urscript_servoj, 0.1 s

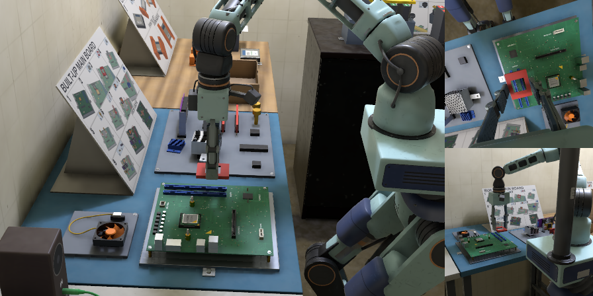R joints -143 -57 -101 113 -62 69 64, 445 139 104, -1 -1 -100, -7 100 -1, 53. Torso joints 337. Base. Camera 344 1208 727, 7 -88 -48, -100 -9 3
servoj([-2.4996, -0.9933, -1.7601, 1.9769, -1.0743, 1.2121, 1.1173])
rq_move(157)
set_torso([0.337])
set_base([0.000, 0.000, 0.0000])

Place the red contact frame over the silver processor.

servoj([-2.6617, -1.0191, -1.8113, 1.8653, -1.0781, 1.2187, 1.1605])
rq_move(166)
